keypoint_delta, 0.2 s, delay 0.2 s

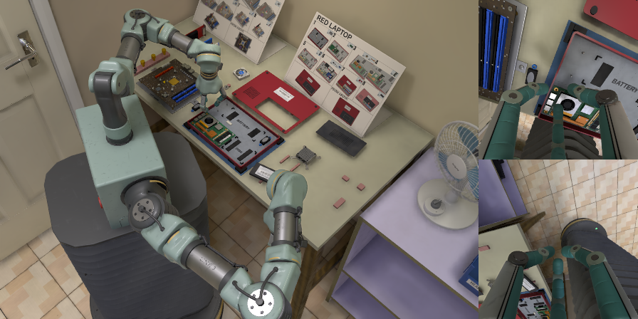R 124 1146 625, 0 100 0, -100 0 2, 13, tips 0 -15 146, 13 7 146, -13 7 147. L -93 1273 1253, -3 100 5, 99 2 11, 36, tips 0 26 147, 22 -13 147, -22 -13 147. Base. Camera 2136, 1 79 61, 100 -1 0

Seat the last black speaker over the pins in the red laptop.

R500500500504500500495500500t500500500i500500500m500500500 L456501532497501512492500489t500500500i500500500m500500500 B500500500
